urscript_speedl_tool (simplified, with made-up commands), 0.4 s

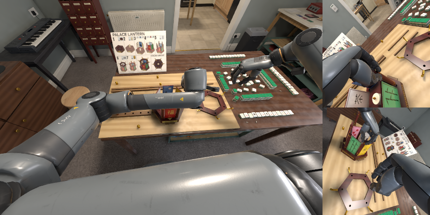R 380 379 392, 0 100 1, -90 -1 44, 11, tips 17 33 123, 25 60 125, 6 60 124, -13 40 67. L 142 446 387, -1 100 6, -13 5 -99, 5, tips 17 -37 123, 24 -57 124, 6 -61 124, -14 -43 56. Base. Head -8 58. Camera 646, 0 84 54, 100 0 0

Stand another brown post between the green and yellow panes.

right: speedl(in_tool([0.000, 0.000, 0.000, 0.00, 0.00, 0.00]), a=5)
right: rq_move(228)
right: set_thumb([0.000, 0.000, 0.000])
right: set_index([0.000, 0.000, 0.000])
right: set_middle([0.000, 0.000, 0.000])
right: set_ring([0.000, 0.000, 0.000])
left: speedl(in_tool([-0.006, 0.002, 0.021, 0.00, 0.02, -0.02]), a=5)
left: rq_move(255)
left: set_thumb([0.000, 0.000, 0.000])
left: set_index([0.000, 0.000, 0.000])
left: set_middle([0.000, 0.000, 0.000])
left: set_ring([0.000, 0.000, 0.000])
set_base([0.000, 0.000, 0.000])
set_head([0.00, 0.00])
